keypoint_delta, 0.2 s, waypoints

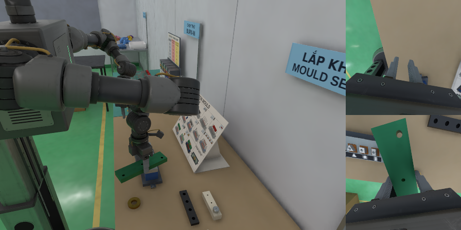R -128 591 678, 0 100 0, 60 0 -80, 58. L -272 586 1102, 0 100 0, 100 0 -9, 26. Base. Camera 728, 0 46 89, 100 0 0

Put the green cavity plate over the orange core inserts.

R502497584486501454519501548 L500500498500500503499499503 B500500500
